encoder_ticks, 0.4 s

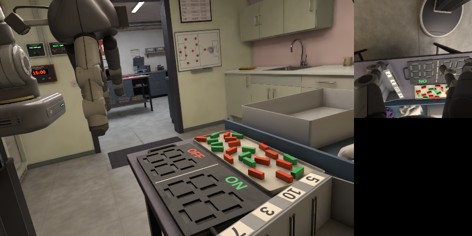R joints 88 17 42 112 -31 66 -149, 351 -372 275, 0 0 -100, -2 100 0, 143, tips 0 -85 177, 30 124 157, 0 81 179, -30 124 157. Torso joints 841. Camera 398 -765 337, 19 95 -24, 97 -22 -11
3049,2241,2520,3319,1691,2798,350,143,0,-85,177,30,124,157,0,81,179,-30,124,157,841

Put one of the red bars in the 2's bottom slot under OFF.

2965,2284,2544,3303,1650,2790,350,114,0,-72,176,30,125,157,0,63,178,-30,125,157,841
